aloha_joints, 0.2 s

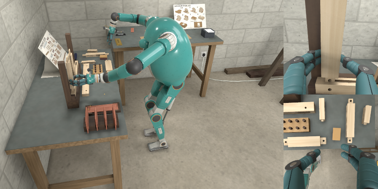R joints 15 80 13 125 77 -92 126, 396 -403 940, 28 0 -96, 2 -100 0, 52, tips 0 -35 145, 12 34 146, -12 34 147. L joints 82 61 -96 98 -31 -67 -142, 686 251 950, 100 1 4, 1 -100 -1, 38, tips 0 28 144, 12 -28 146, -12 -28 146. Torso joints 452. Base. Camera 484 1562 1703, -16 -80 -57, -98 19 1
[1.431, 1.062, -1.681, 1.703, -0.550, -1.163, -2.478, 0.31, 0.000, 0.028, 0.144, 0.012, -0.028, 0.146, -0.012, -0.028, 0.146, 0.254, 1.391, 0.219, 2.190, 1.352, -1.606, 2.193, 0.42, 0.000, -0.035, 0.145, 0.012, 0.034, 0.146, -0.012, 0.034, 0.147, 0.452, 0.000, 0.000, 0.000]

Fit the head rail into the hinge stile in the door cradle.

[1.404, 1.037, -1.684, 1.668, -0.578, -1.166, -2.455, 0.19, 0.000, 0.001, 0.134, 0.012, -0.005, 0.139, -0.012, -0.005, 0.139, 0.253, 1.391, 0.220, 2.190, 1.352, -1.606, 2.193, 0.42, 0.000, -0.036, 0.145, 0.012, 0.035, 0.146, -0.012, 0.034, 0.147, 0.452, 0.000, 0.000, 0.000]
